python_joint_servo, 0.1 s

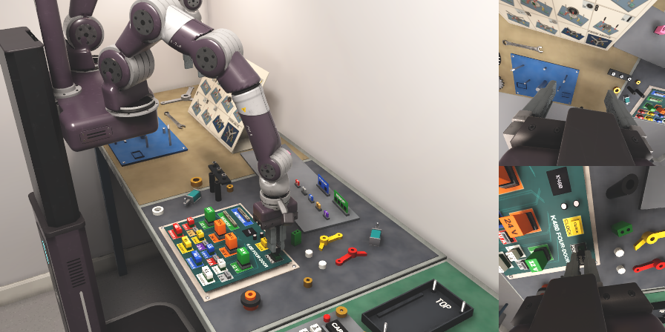R joints 58 42 59 58 1 22 -145, 266 -520 50, 1 0 -100, 100 -7 1, 13. L joints -7 16 16 116 0 31 7, 388 146 289, 0 0 -100, 0 -100 0, 94. Torso joints 916. Base. Camera -301 -1407 846, 43 76 -48, 86 -51 -3
right.servo_j([1.019, 0.728, 1.027, 1.004, 0.021, 0.381, -2.539])
right.gripper.move(0.013)
left.servo_j([-0.126, 0.282, 0.283, 2.029, 0.000, 0.549, 0.125])
left.gripper.move(0.094)
torso.move(0.916)
base.move(0.000, 0.000, 0.000)

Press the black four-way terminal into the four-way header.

right.gripper.move(0.000)
